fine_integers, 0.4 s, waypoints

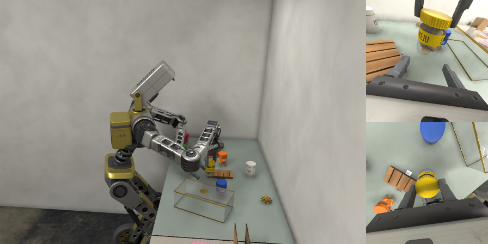R 397 -241 137, 0 0 -100, -87 -49 0, 56. L 366 -206 46, 55 -76 -34, -81 -58 0, 84. Base. Camera -121 -1676 938, 23 91 -35, 97 -23 2
39747,-24057,13712,27129,-15829,83,5556,36581,-20551,4631,19712,-10099,13772,8365,0,0,0

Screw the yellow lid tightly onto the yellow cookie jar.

42006,-15130,17009,30636,-6975,89,4521,36075,-19957,4930,19713,-10089,13770,8365,2,2,2
